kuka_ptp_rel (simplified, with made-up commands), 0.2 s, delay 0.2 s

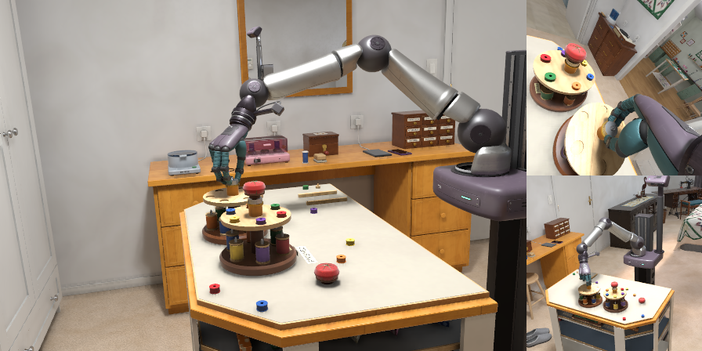R joints 38 53 44 63 -3 47 -53, 706 -74 159, 3 3 -100, 78 62 4, 23, tips 15 27 124, 23 65 125, 6 65 125, -10 40 59, -21 40 53. Torso joints 663. Base. Camera 852 1077 432, -19 -96 -23, -98 20 -5

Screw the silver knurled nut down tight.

PTP_REL {A1 -7.04, A2 -7.02, A3 -11.72, A4 7.13, A5 -0.88, A6 -10.95, A7 20.50}
GRIP(5.9)
SET_thumb({thumb_x 1.8, thumb_y 9.1, thumb_z -6.0})
SET_index({index_x -0.5, index_y -4.7, index_z -2.1})
SET_middle({middle_x -1.0, middle_y -4.0, middle_z -2.0})
SET_ring({ring_x 0.0, ring_y 0.7, ring_z -1.3})
